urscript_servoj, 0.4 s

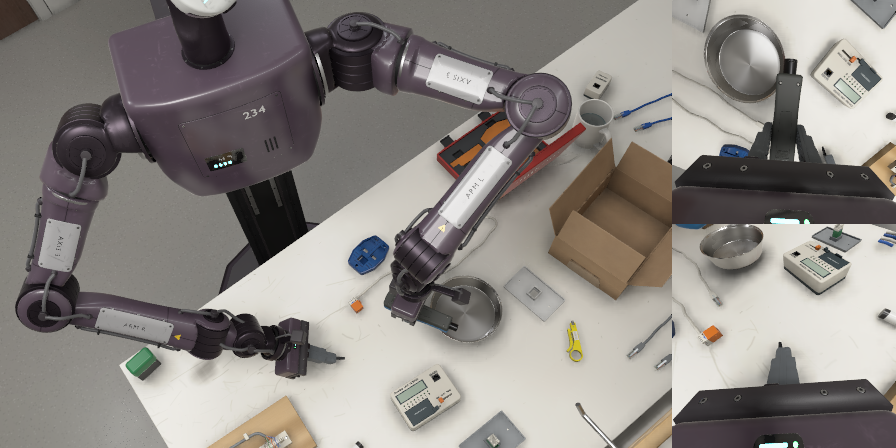R joints 32 41 -88 96 -11 -13 -141, 370 18 764, 26 66 -70, 93 -36 0, 0. L joints 93 48 -125 116 -60 -11 18, 372 207 874, -1 0 -100, 70 -72 0, 33. Torso joints 802. Base. Camera 805 15 2151, -46 8 -88, 33 94 -9
servoj([0.5651, 0.7091, -1.5398, 1.6805, -0.1943, -0.2339, -2.4568]) # right
rq_move(255) # right
servoj([1.6295, 0.8383, -2.1787, 2.0220, -1.0396, -0.1976, 0.3203]) # left
rq_move(179) # left
set_torso([0.802])
set_base([0.000, 0.000, 0.0000])

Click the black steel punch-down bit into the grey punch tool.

servoj([0.5504, 0.7073, -1.5485, 1.6899, -0.1753, -0.2473, -2.4673]) # right
servoj([1.6311, 0.8390, -2.1781, 2.0232, -1.0412, -0.1968, 0.3208]) # left
rq_move(253) # left
